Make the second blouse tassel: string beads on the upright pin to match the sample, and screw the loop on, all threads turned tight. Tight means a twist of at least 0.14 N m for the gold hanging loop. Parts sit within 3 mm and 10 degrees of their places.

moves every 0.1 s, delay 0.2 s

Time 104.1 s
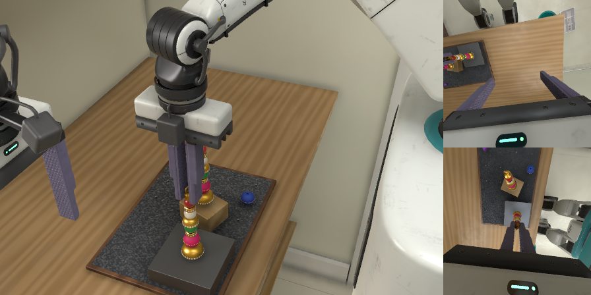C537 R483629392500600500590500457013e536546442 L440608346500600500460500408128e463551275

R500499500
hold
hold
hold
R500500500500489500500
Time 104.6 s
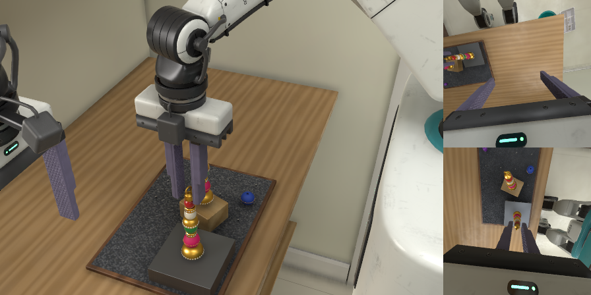C537 R483628392500600500590500457024e536546442 L440608346500600500460500408128e463551275

R500499500500468500500
R500499500500452500500
R500499500500447500500
R500499500500446500500e499508504
R500499500500445500500
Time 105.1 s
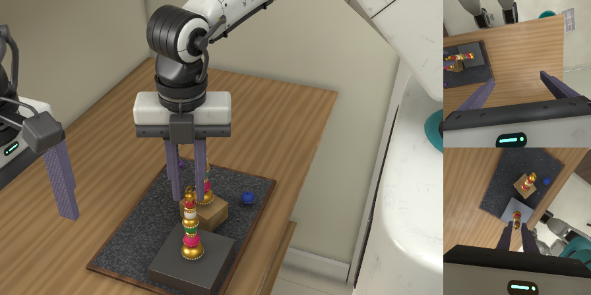C537 R483628392500600500600500509024e536549444 L440608346500600500460500408128e463551275

R500500500500445500500
R500499500500446500500
R500499500500446500500
R500499500500446500500e499507502
R500499500500446500500
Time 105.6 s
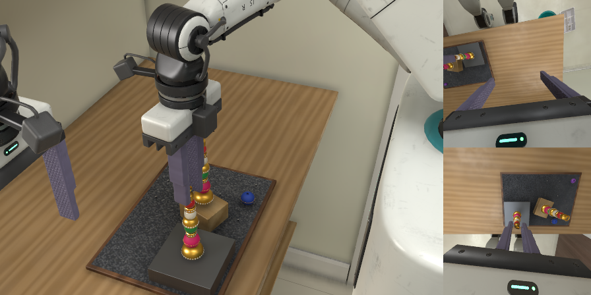C537 R483627392500600500542500591024e535555446 L440608346500600500460500408128e463551275

R500499500500446500500
R500499500500446500500
R500499500500446500500
R500499500500446500500e498504500
R500499500500445500500
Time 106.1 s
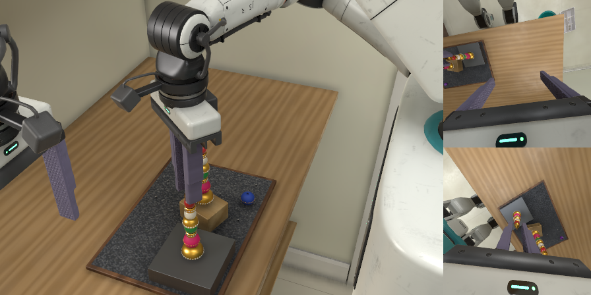C537 R483627392500600500442500582024e534560447 L440608346500600500460500408128e463551275

R500499500500445500500
R501500500500446499500
R500499500500446499500
R500499500500446500500
R500499500500446500500e499503500
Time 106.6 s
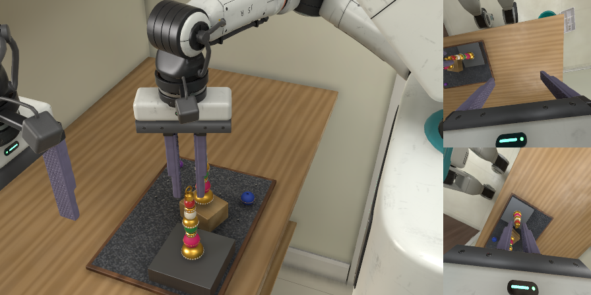C537 R483626392500600500400500491024e533564448 L440608346500600500460500408128e463551275

R500499500500446500500
R500499500500446500500
R500500500500445500500
R500499500500445500500
R500499500500446500500
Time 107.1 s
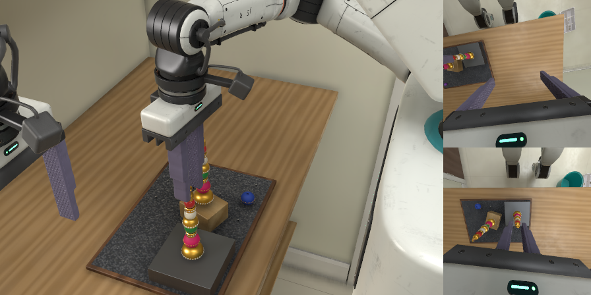C537 R483626392500600500458500409024e532567448 L440608346500600500460500408128e463551275

R500499500500446500500e499503500
R500499500500446500500
R500499500501456500500
R500500500501478500500
hold
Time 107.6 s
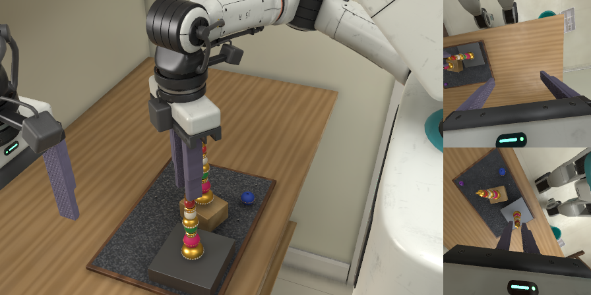C537 R483625392500600500556500417024e531570448 L440608346500600500460500408128e463551275

hold
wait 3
R500501500
hold
hold
hold
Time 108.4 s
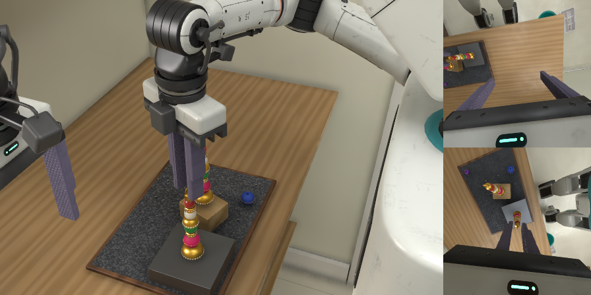C537 R483625392500600501565500424024e531571448 L440608346500600500460500408128e463551275

R500500500499500500496
hold
hold
hold
hold
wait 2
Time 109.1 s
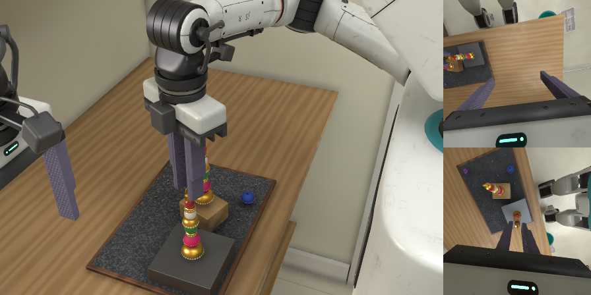C537 R483625392500600500565500424024e531571448 L440608346500600500460500408128e463551275

R500500500500500500496
hold
R500500500500500500496
hold
R500500500500500500497
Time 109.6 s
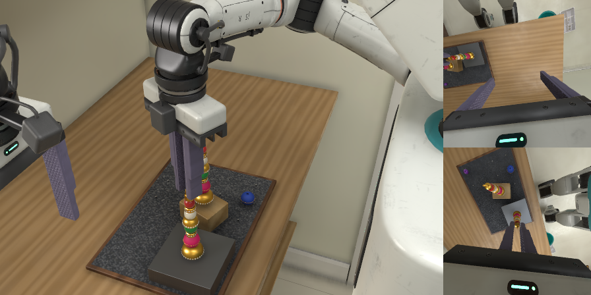C537 R483625392500600500565500424012e531571448 L440608346500600500460500408128e463551275

hold
R500500500500500500497
hold
R500500500500500500497
hold
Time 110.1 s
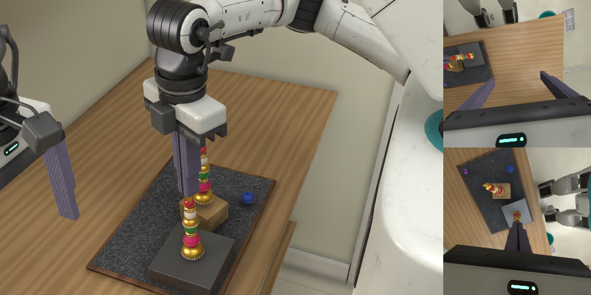C537 R483625392500600500565500424002e531571448 L440608346500600500460500408128e463551275

hold
R500500500500510500506
R500500500500530500500
R500500500500545500500e501493499
R500500500500549500500
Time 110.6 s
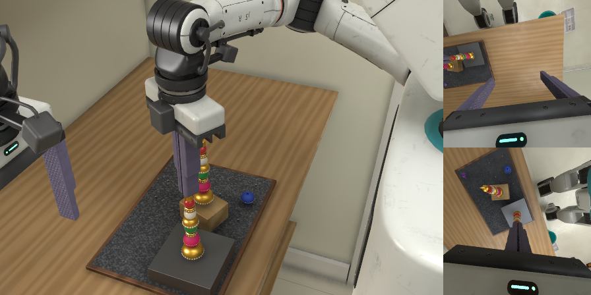C537 R483625392500600500554500416001e531571448 L440608346500600500460500408128e463551275

R500500500500550500500
R499500500500550500500
R499500500500550500500
R500500500500551500500e502490499
R500499500500551501500
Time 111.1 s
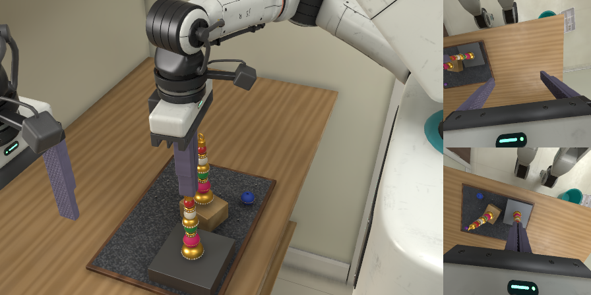C537 R483625392500600500464500407002e532568448 L440608346500600500460500408128e463551275

R500499500500550501500
R500499501500550500500
R500499500500551500500
R500499500500551500500
R500499500500551500500
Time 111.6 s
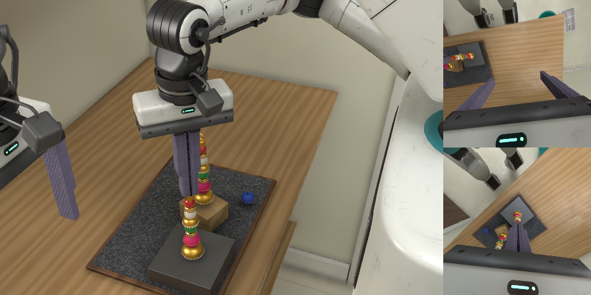C537 R483625392500600500403500477002e533565448 L440608346500600500460500408128e463551275

R500499500500551500500e502490498
R500499500501551500500
R500499500501551500500
R500500501500551500506
R500500501500541500500
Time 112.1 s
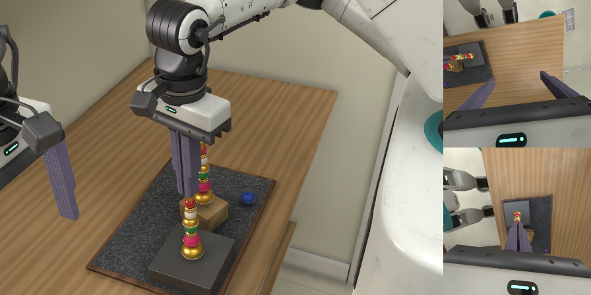C537 R483625392500600500426500567002e533561447 L440608346500600500460500408128e463551275

R500500500500521500506
R500500500500507500500
hold
hold
hold
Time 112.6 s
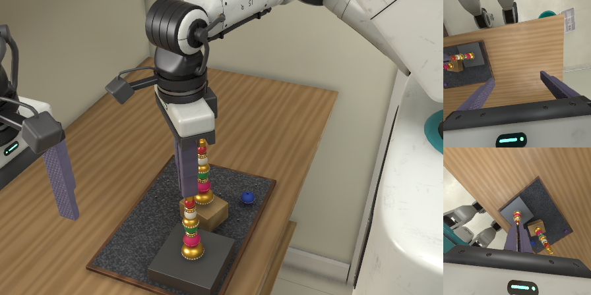C537 R483625392500600500465500594004e534559447 L440608346500600500460500408128e463551275

hold
R500499500500500500526
hold
hold
hold
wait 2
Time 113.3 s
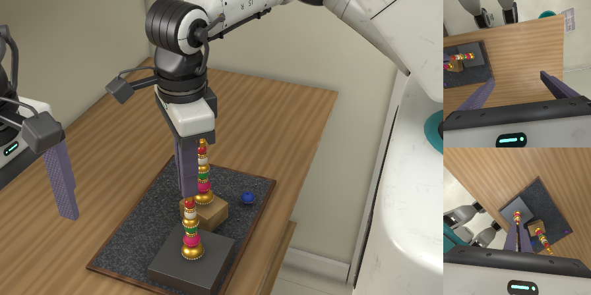C537 R483625392500600500464500593017e534559447 L440608346500600500460500408128e463551275

hold
hold
hold
hold
R501489499500500500530
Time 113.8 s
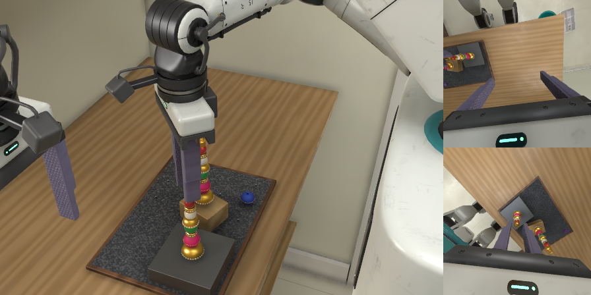C537 R483625392500600500465500594030e534559447 L440608346500600500460500408128e463551275

R502477497e503486496
R506473493
R511475487
R516481479
R520487473
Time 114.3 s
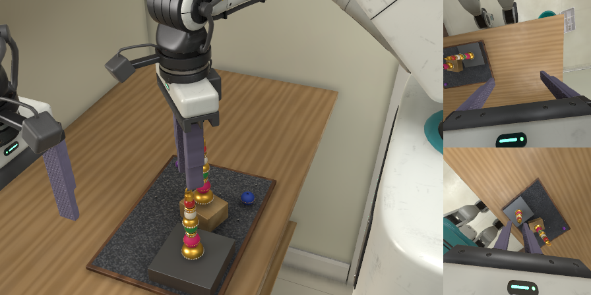C537 R485616389500600500465500594041e535554445 L440608346500600500460500408128e463551275

R521492473
R518496477
R512498484500500500500
R506498492
R503499497
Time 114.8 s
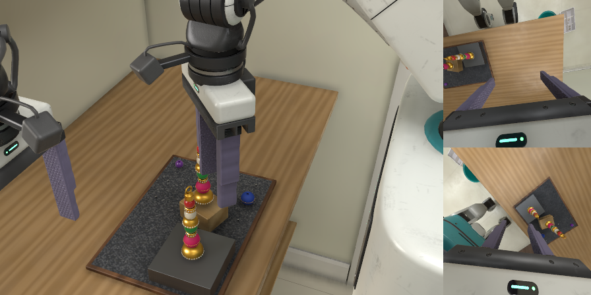C537 R495610376500600500465500594060e534548441 L440608346500600500460500408128e463551275

R501500499
hold
hold
hold
hold
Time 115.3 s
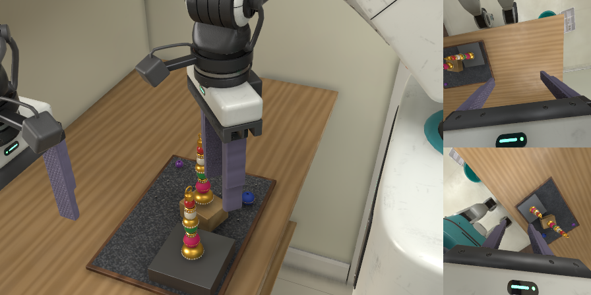C537 R496610375500600500465500594060e533547440 L440608346500600500460500408128e463551275

hold
hold
hold
hold
hold
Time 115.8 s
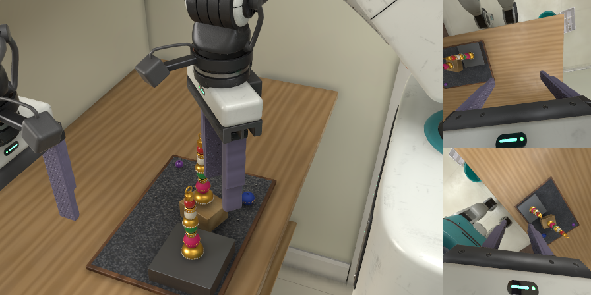C537 R496610375500600500465500594060e533547440 L440608346500600500460500408128e463551275

done
